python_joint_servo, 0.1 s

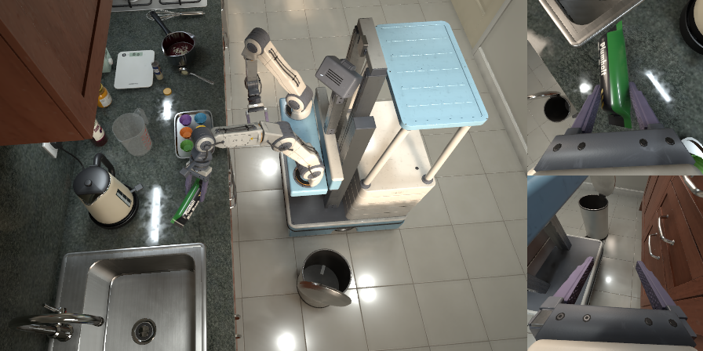R joints 34 37 142 49 56 1, 477 -136 603, -9 82 -57, 99 11 -1, 80. L joints 14 20 54 -19 85 -137, 746 378 988, 25 39 -89, 85 -52 1, 49. Torso joints 393. Camera 540 938 2225, -3 -45 -89, -100 8 0
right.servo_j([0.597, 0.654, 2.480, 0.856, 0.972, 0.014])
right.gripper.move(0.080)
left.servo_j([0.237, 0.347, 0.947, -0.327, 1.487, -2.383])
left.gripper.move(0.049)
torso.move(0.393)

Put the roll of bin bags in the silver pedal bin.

left.servo_j([0.283, 0.192, 1.142, -0.368, 1.491, -2.206])
left.gripper.move(0.040)
